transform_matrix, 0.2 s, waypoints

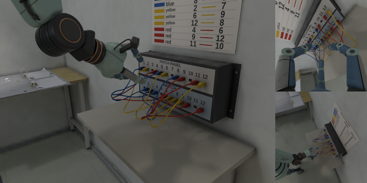R 468 -53 269, 87 16 -47, -46 -11 -88, 59, tips 0 -38 146, 33 19 146, -32 19 147. Base. Camera 126 -531 414, 55 76 -34, 80 -59 -3
matrix: 0.198 -0.458 0.866 0.468 -0.980 -0.113 0.164 -0.053 0.023 -0.881 -0.472 0.269; gripper: 0.059; thumb: 0.000 -0.038 0.146; index: 0.033 0.019 0.146; middle: -0.032 0.019 0.147
base: 0.000 0.000 0.000

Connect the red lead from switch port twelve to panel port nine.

done
